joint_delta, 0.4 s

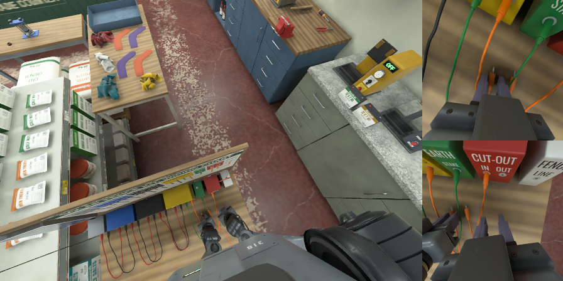R joints -23 20 -64 87 36 -38 18, 113 -59 86, 34 10 -93, 29 -96 1, 26. L joints -25 2 -52 62 42 -26 39, 97 71 16, 35 10 -93, 29 -96 0, 23. Torso joints 753. Base. Camera 213 -19 1061, 34 -12 -93, -33 -94 0

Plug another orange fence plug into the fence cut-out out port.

L498503502504495499502477 B500500500
